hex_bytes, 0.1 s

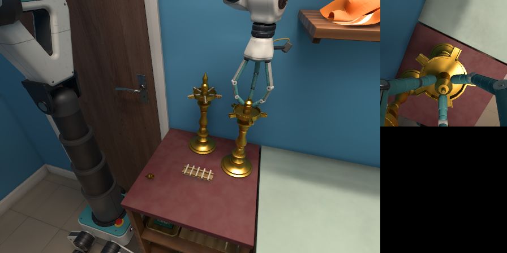R 192 326 570, 0 100 0, -39 0 -92, 28, tips 0 -20 199, 17 10 199, -19 9 199. Camera 638, 0 60 80, 100 1 0

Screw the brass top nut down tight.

8008018048027FD568D308007ED8008178148027EC80E803
